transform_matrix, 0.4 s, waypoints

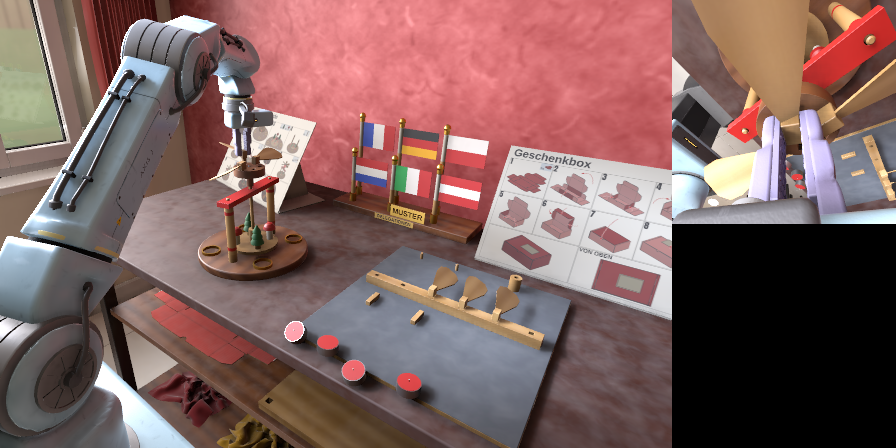R 604 295 259, -2 0 -100, 96 -26 -2, 11. Base. Camera -8 -452 500, 73 55 -41, 61 -79 3
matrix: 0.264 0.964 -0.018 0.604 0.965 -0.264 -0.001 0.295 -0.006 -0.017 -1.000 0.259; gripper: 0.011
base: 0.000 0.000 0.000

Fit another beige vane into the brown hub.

matrix: 0.263 0.965 -0.019 0.604 0.965 -0.263 -0.002 0.295 -0.006 -0.018 -1.000 0.246; gripper: 0.000
